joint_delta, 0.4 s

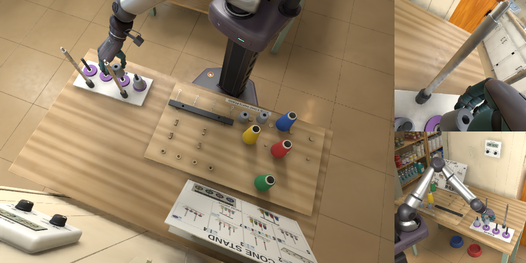R joints -8 51 -51 104 102 43 -95, 554 -215 104, 1 1 -100, 99 -15 1, 32, tips 14 23 124, 21 70 125, 4 71 125, -12 65 122, -28 68 110. Torso joints 754. Base. Camera 764 361 871, -27 -20 -94, -65 76 2

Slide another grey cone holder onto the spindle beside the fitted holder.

R510529518500547499462485t501514497i500492498m500494498r500501500l500500500 B500500500
